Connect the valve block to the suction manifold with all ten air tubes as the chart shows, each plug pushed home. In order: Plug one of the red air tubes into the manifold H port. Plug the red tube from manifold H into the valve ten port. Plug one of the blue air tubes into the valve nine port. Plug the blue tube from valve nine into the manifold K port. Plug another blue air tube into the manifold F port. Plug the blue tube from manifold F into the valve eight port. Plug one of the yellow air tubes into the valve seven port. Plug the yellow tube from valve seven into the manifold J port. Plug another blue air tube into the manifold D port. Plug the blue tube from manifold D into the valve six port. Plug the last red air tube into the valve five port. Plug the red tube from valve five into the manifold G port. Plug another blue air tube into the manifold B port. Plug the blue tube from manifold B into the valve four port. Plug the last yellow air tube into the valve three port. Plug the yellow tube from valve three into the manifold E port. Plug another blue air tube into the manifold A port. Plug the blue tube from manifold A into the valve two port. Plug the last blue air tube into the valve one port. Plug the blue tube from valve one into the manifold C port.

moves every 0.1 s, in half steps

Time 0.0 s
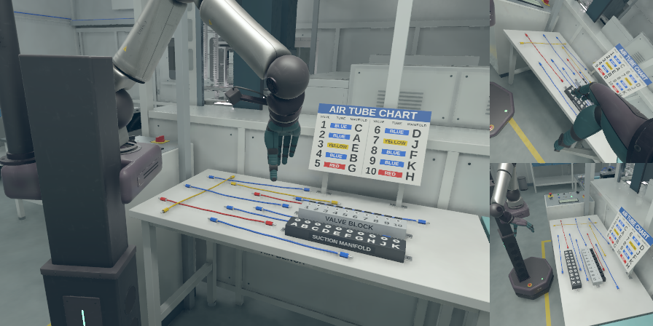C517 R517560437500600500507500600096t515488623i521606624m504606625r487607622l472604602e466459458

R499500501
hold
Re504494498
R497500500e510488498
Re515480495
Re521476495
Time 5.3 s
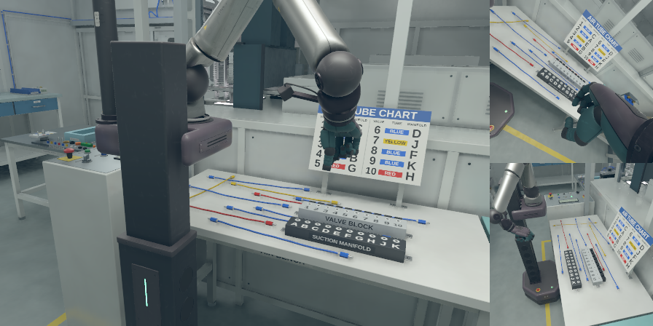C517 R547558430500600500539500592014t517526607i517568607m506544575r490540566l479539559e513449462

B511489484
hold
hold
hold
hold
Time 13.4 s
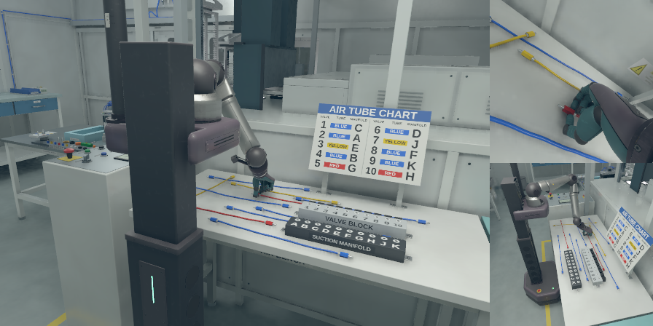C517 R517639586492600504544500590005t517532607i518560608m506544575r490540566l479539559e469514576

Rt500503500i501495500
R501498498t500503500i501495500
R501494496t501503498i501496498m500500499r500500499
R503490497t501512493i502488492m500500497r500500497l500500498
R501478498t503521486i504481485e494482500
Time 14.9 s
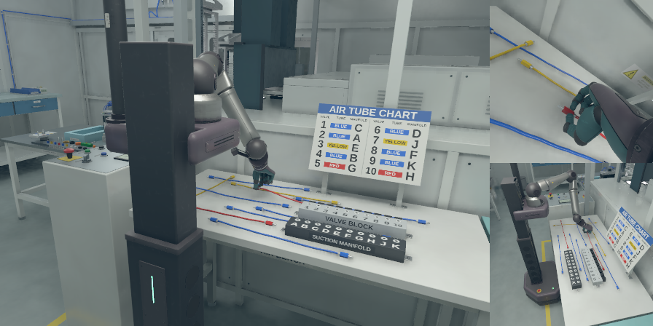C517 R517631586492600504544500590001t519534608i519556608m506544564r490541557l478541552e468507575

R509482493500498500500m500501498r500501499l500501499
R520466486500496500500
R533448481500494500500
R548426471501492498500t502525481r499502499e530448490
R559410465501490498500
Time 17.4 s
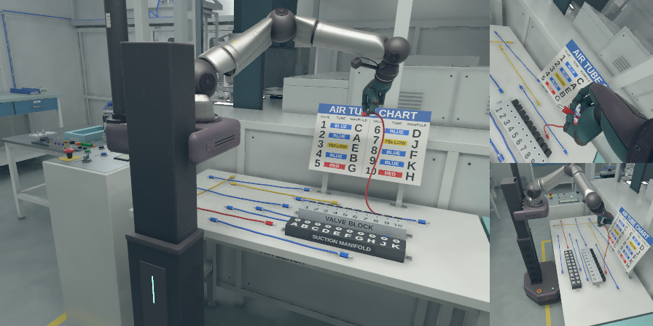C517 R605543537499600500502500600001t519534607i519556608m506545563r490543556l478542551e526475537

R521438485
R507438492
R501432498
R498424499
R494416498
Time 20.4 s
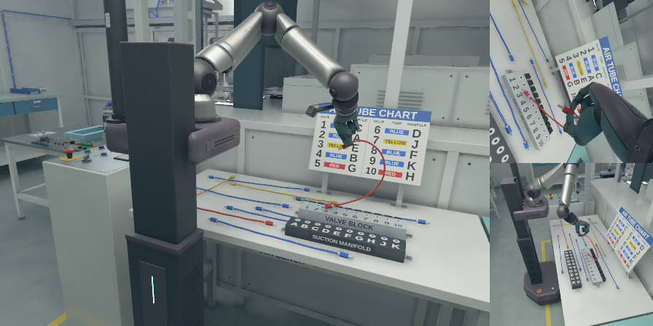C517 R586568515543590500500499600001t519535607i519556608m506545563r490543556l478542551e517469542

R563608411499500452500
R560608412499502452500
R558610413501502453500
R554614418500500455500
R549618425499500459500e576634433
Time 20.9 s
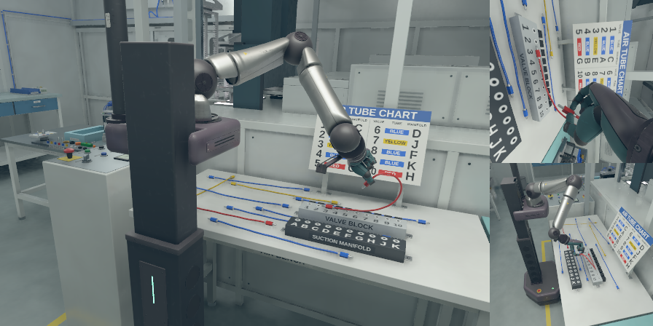C517 R600592496570572500501499600001t519535607i519556608m506545563r490543556l478542551e539492531

R541620434500500461500e561636432
R531616448500500468500
R522608459499500474500
R515586474501500481500
R508566484501500487500
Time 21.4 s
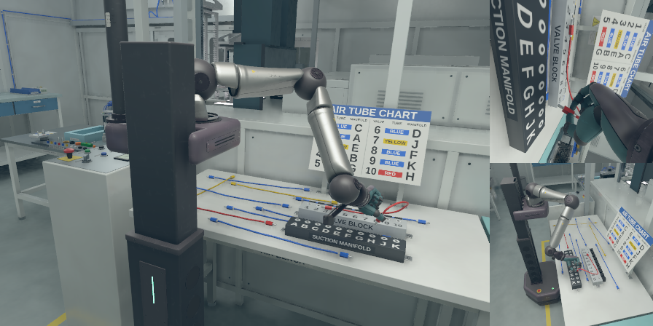C517 R607614486583556499501499600001t519535607i519556608m506545563r490543556l478542551e549517517

R503542493
R500526496
hold
hold
hold
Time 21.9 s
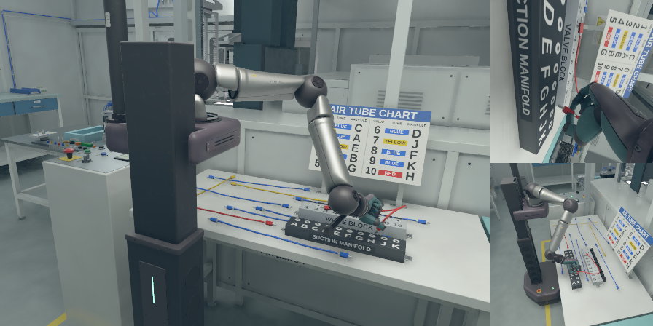C517 R607619485584555499501499600001t519535607i519557608m506545563r490543556l478542551e549523514

R497498501
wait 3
R496498500
hold
R495498502
hold
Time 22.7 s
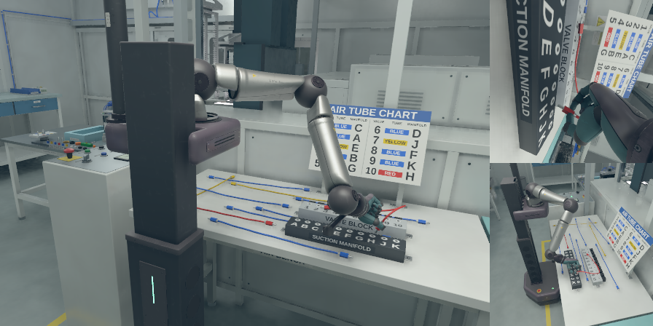C517 R607619486584555499501499600001t519535607i519557608m506545563r490543556l478542551e549523515

hold
hold
R493504497
R491508496499498502500
R489514496
R493514497
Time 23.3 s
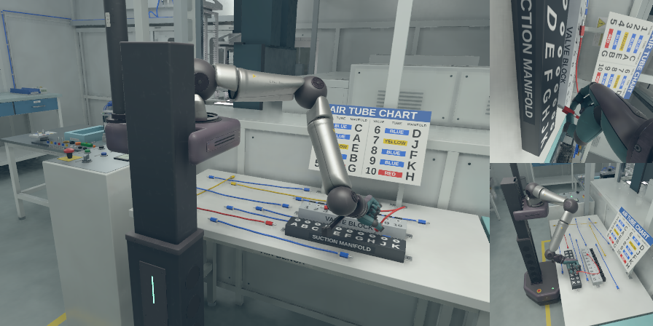C517 R606620486583555500500500600001t519535607i519557608m506545563r490543556l478542551e549524514

R494512500
R494508500t501524481
R491506501
R490504498
R488502497500500506500
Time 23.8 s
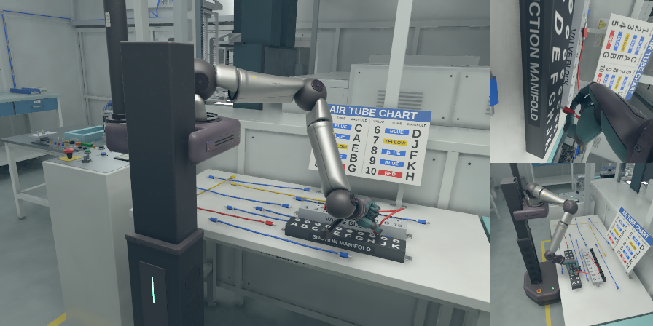C517 R605623486583556500500500600001t518535607i518557608m506545563r490543556l478541551e549526514

R486498497499500513500
R484498496498500516500
R480498496499500519500
R478498496499500519500
R480500496499500519500
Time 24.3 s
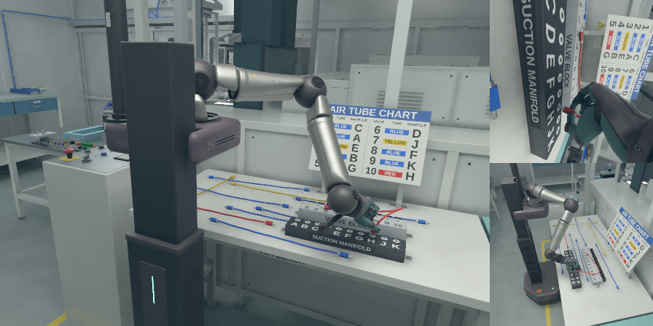C517 R602623486577564500500500600001t517535607i518557609m506545563r490543556l478541551e549523516

R486500497500500517500
R488500497500500515500
R492502499500500504500
R497502501500500494500
R500502500500500489500
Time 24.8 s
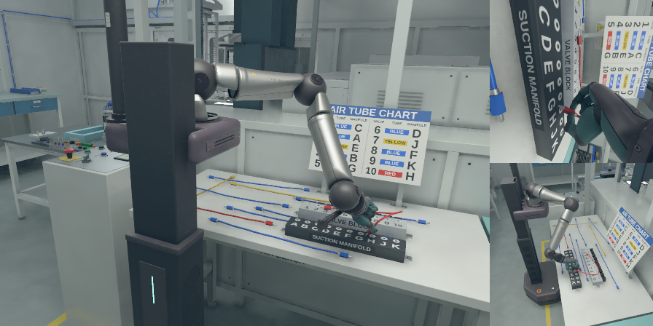C517 R600623485572569500500500600001t517535607i518557609m506545563r490543556l478542551e549522516

hold
hold
hold
R502490501500500494500
R506480502501500487500t502523483i505476481
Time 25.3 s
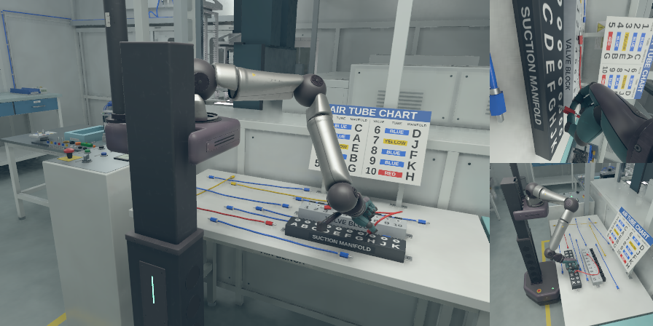C517 R600623485574567500500500600001t517535607i518557609m506545563r490543556l478542551e549522516

R512474503500502478500
R514480503499502474500
R510488502500502478500
hold
R500496500500500496500
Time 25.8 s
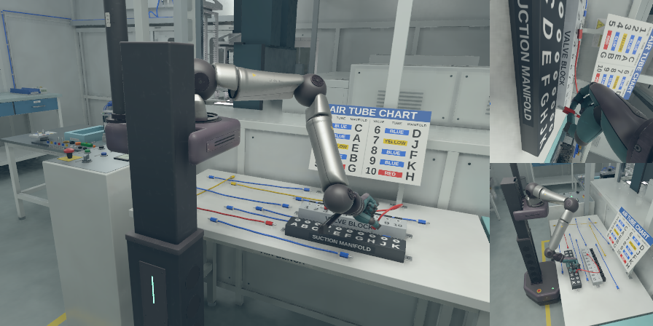C517 R603619486583556499501500600001t517535607i519557609m506545563r490543556l478542551e549522516

hold
hold
R501504498
R505512498499498502500
R505516498
R501514496
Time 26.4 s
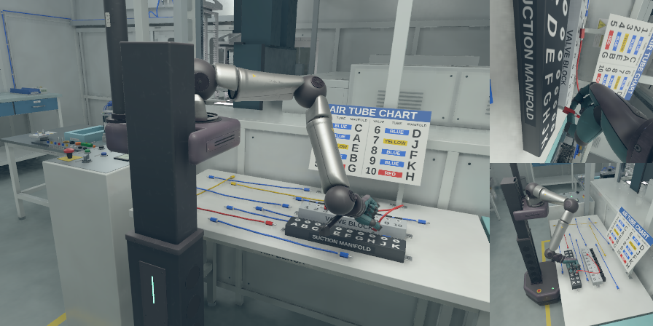C517 R604621486583556499500501600001t517535607i519557609m506545563r490543556l478542551e549524515

R496512499
R492510499
R491506501
R491504501
R487504499501500509500
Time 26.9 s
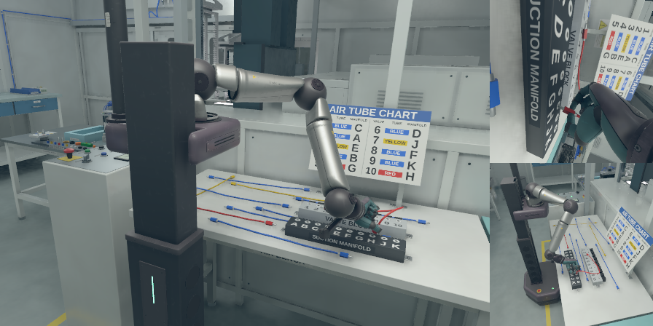C517 R604622486583556499500501600001t517535607i519557609m506545563r490543556l478541551e549525515

R486502499500500515500
R484502498500500522500
R484502498499500523500
R484502498501500524500
R484502498500502522500t504523483i505476480
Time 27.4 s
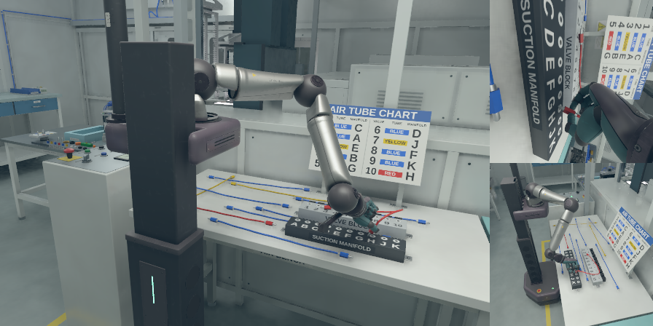C517 R601623486575567500500500600000t516535607i519557609m506545563r490543556l478542551e549522516

R490504498501502509500
R494504498500500496500
R496504499499500491500
R496504499
hold
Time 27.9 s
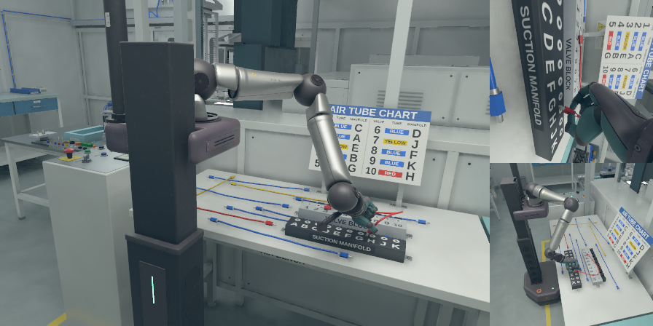C517 R601623486574567499501500600001t516535606i519557609m506545563r490543556l478542551e549522516

hold
R500492500500500494500
R504480500501500487500
R510476502500500478500
R512478503499500474500
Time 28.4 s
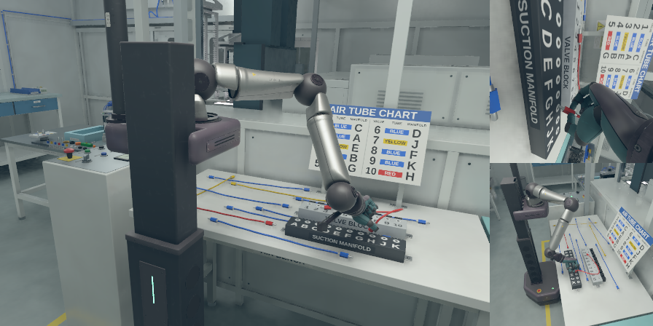C517 R602621486578563499501500600001t516535607i519557609m506545563r490543556l478541551e549522516

R507488503500500478500
hold
hold
Rt504523484
hold
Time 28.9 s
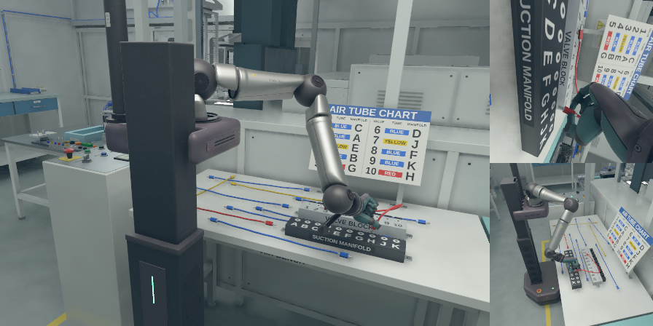C517 R603619486583555499501500600001t516535607i519557609m506545563r490543556l478542551e549522516

R499498497
R503504497502500501500
R506510496
R506514496
R503514499
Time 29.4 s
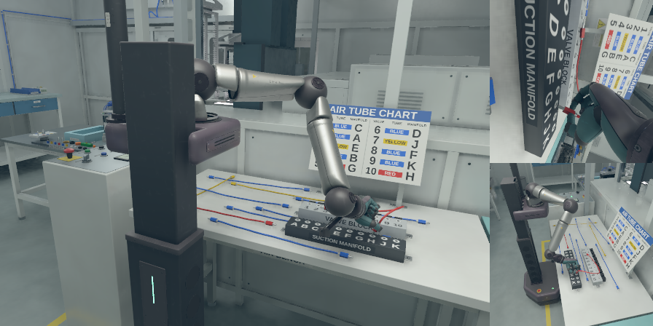C517 R604621486583556500501500600001t517535607i519557609m506545563r490543556l478541551e549524514

R498510499
R494508500
R492506499
R489504500499500502500
R487504499501500509500
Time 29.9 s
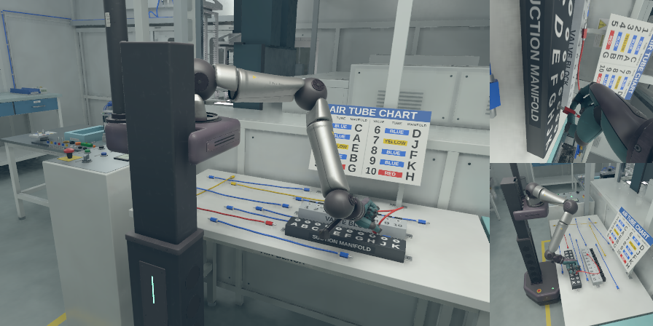C517 R604622486583556500501500600001t516535607i519557609m506545563r490543556l478542551e549525514

R486502499500500517500
R484502498500498522500
R484502498499500523500
R484502498499500523500
R484504498500500522500
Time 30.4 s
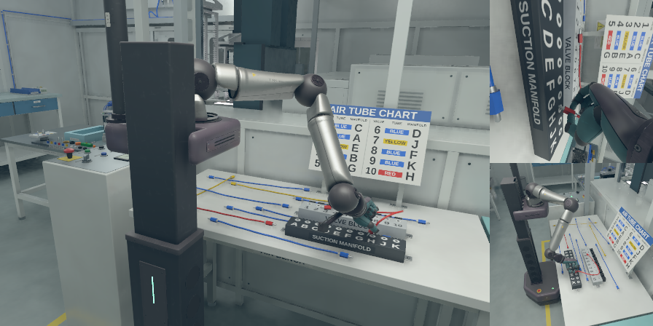C517 R601623486575567500500499600001t516535607i519557609m506545563r490543556l478542551e549522515

R490504498501500509500
R494504498500500496500
R498504499499500491500t505523485
hold
hold
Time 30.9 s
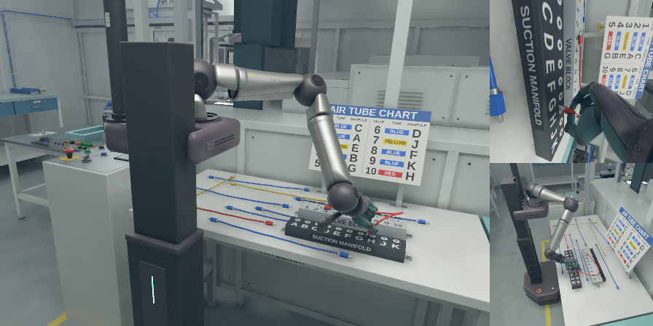C517 R601623486574568500500500600001t517535607i519557609m506545563r490543556l478542551e549522515

hold
hold
R499492497500500494500
R503480499501502487500
R508476501501502477500
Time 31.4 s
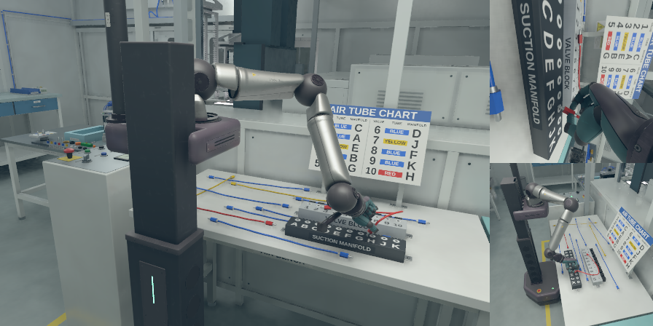C517 R601622486576565500501500600001t517534607i519556609m506545563r490543556l478541551e549522515

R512478503500502472500
R508486501500500478500
hold
R500496500
hold
hold
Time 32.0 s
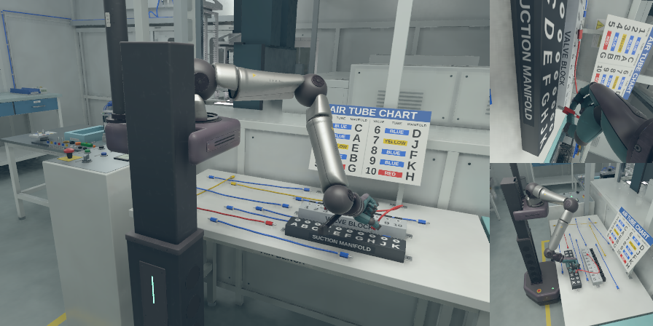C517 R603619486583556500501500600001t517534607i519556609m506545563r490543556l478541551e549522515

R500508500
R503516499
R503520499
R501516498
R496512499
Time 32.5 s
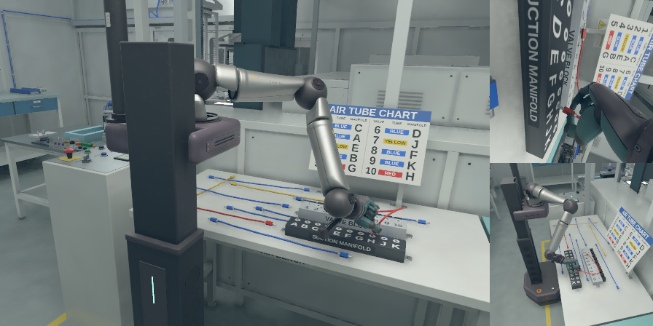C517 R604622486583556500501500600001t517534607i519556609m506545563r490543556l478541551e549525514

R494508500
R492508499
R489510500499500502500
R486508499499500508500
R483508500500500517500
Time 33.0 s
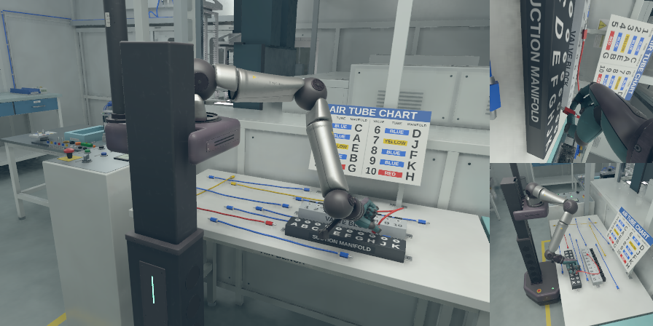C517 R604622486583555500501500600001t516534607i519556609m506545563r490543556l478541551e549525514

R481506499499500523500
R482506497499500525500
R482506497499500523500
R482506497500500522500
R488508497501500509500
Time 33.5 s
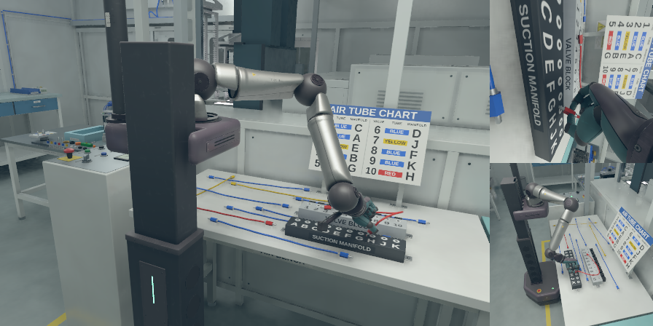C517 R601623486573569500500500600001t516534607i519556609m506545563r490543556l478541551e549522516

R493508497500500496500
R496508499
R496506499498502493500
Rt507524485i506477480
hold
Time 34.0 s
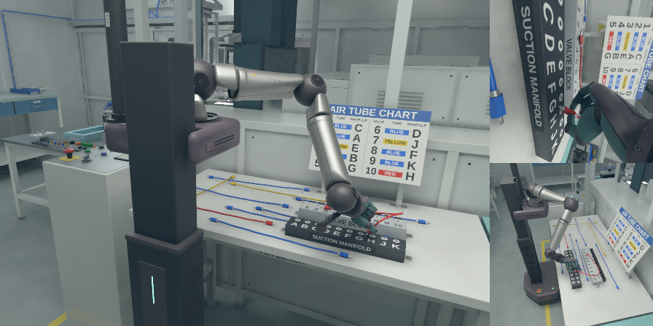C517 R600624486574567499501500600001t516534607i519556608m506545563r490543556l478541551e549522516

hold
R496506499
hold
hold
R500500500501500496500
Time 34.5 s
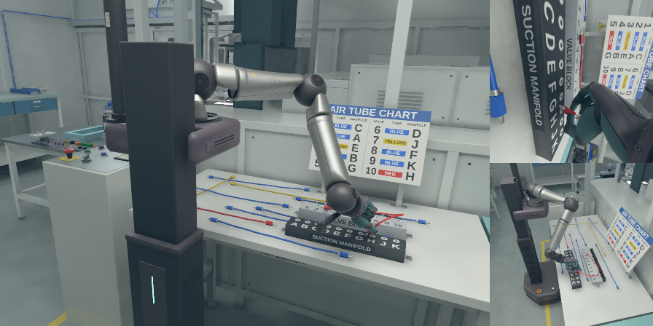C517 R601624486575567499501501600001t517534607i519556608m506545563r490543556l478541551e549522516

R506492500502500490500
R516488502501498481500i506478481
R525488503501498475500
R521492502502500479500
R513494501501500487500
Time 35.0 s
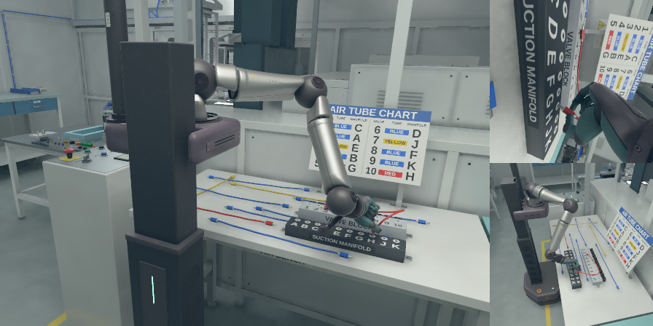C517 R604622486582558500500500600002t519533607i519555607m506545563r490543556l478542551e550524514

hold
hold
Rt504526483i505479482
hold
R500500500
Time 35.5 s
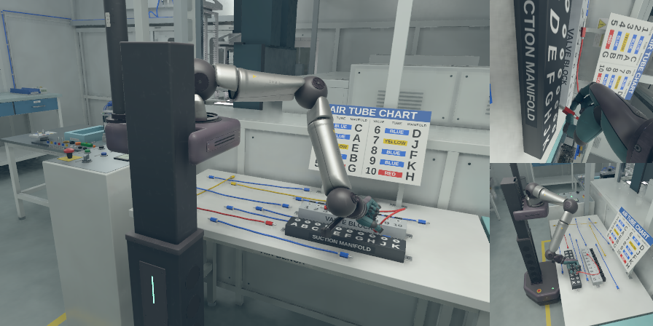C517 R605621486583556500500500600001t519533607i519556607m506545563r490543556l478541551e550524514

R505500498
R505504498
R501508498
R496512499500502500500
R494510500
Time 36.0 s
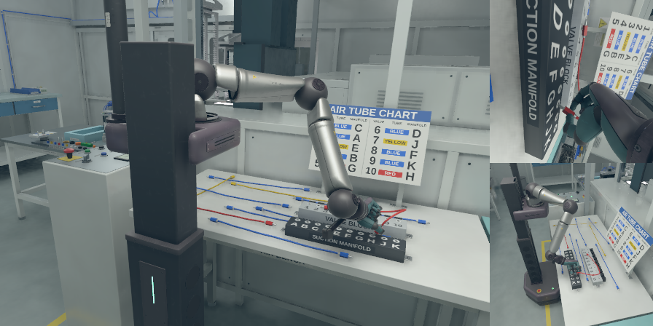C517 R606623486583556500500500600001t519533607i519556607m506545563r490543556l478541551e550525513

R492510499
R489510500
R489506500500500504500
R486502499500500511500
R484502498499500514500
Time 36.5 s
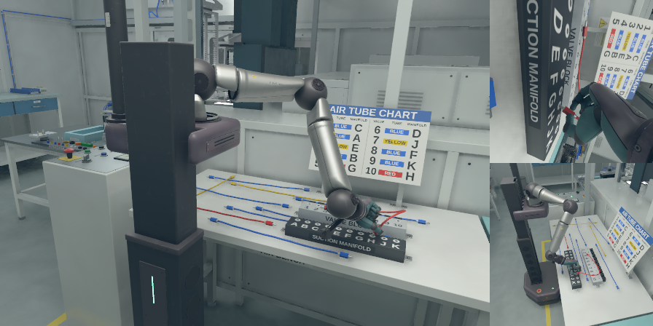C517 R606623486582557499501500600001t519533607i519556607m506545563r490543556l478542551e550524514

R481502499500500517500
R479504498500500517500
R477504499499500519500
R475504499499500519500
R473506498499500519500
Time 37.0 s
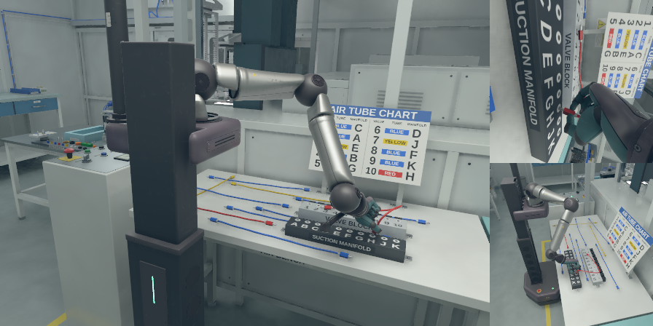C517 R603623487575566499501500600001t516534608i518556608m506545563r490543556l478542551e549522516

R477508498500500511500
R486508497501500498500
R494506498499500491500t505527480i506476482
hold
hold
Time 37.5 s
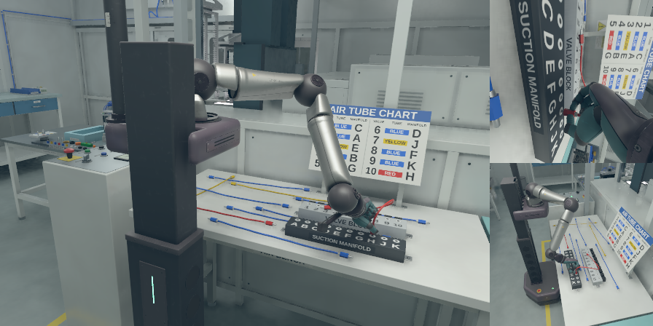C517 R601624487574567500501500600002t516533608i518556608m506545563r490543556l478541551e549522516

hold
hold
R497502497501500503500
R499508497505500508500
R501512498510500513500
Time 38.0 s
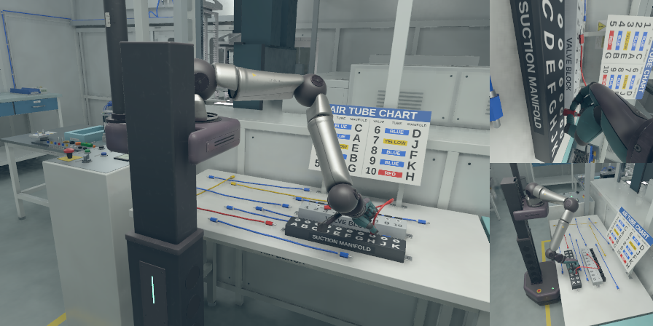C517 R601624487574568500500499600002t516534608i518556608m506545563r490543556l478542551e549522515

R501514498510500513500
R501514498507500509500
R498516499500500504500
R496516500497500497500
R493518502499500491500
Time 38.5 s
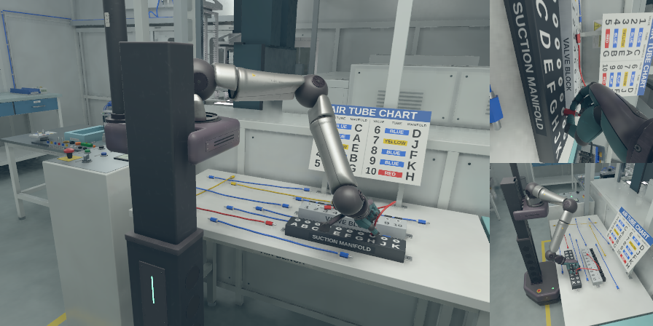C517 R602625487570571503501495600002t516534608i518557608m506545563r490543556l478541551e550523513

R492518499503500486500
R494512498511500489500
R495514496514500497500
R498514495514500508500
R500516496509500514500
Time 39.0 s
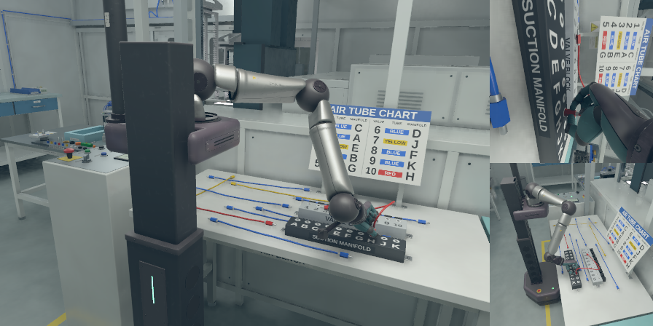C517 R602626487574567507500489599002t515534608i518557609m506545563r490543556l478542551e551526509

R501518498498500510500
R499518502492500503500
R497518501492500499500
hold
hold
